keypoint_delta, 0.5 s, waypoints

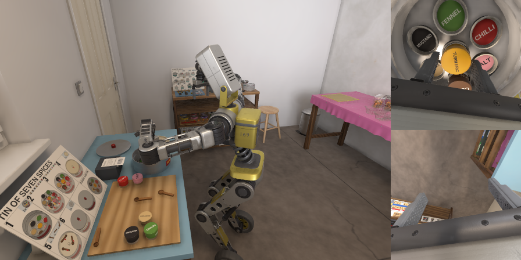R 27 430 1467, 0 100 0, -81 0 -59, 110. L -282 659 1021, 0 100 0, 67 0 74, 58. Base. Camera 1508, -2 43 90, 100 4 0

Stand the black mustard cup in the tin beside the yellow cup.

R500500500 L501455478 B500500500
